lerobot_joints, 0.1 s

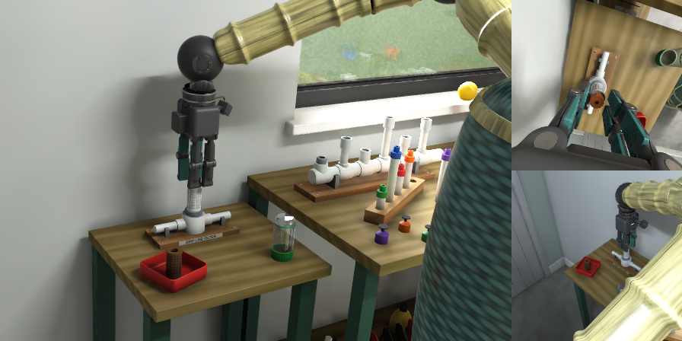R joints 120 18 53 93 -60 -65 -23, 779 9 132, 1 0 -100, -99 15 -1, 33. Torso joints 403. Camera -259 755 646, 70 -61 -36, -63 -77 7
{"j1.pos": 119.9, "j2.pos": 17.6, "j3.pos": 52.7, "j4.pos": 92.5, "j5.pos": -60.1, "j6.pos": -64.6, "j7.pos": -22.6, "grip.pos": 30, "t1.pos": 402.6}

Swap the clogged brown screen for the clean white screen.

{"j1.pos": 117.3, "j2.pos": 19.4, "j3.pos": 56.6, "j4.pos": 92.5, "j5.pos": -63.4, "j6.pos": -67.4, "j7.pos": -47.0, "grip.pos": 30, "t1.pos": 402.7}
